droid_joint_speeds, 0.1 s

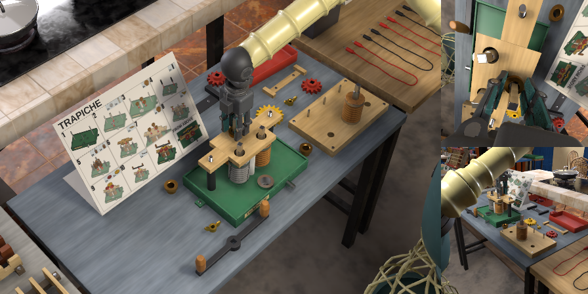R joints 118 6 63 90 -60 -69 -11, 715 175 159, 0 1 -100, 99 -14 0, 37. Torso joints 582. Base. Camera 43 1128 1407, 40 -52 -75, -80 -60 0

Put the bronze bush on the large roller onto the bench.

[0.06, 0.01, 0.02, -0.01, 0.05, -0.05, -0.02, 0.76, 0.002, 0.000, 0.000, 0.00]
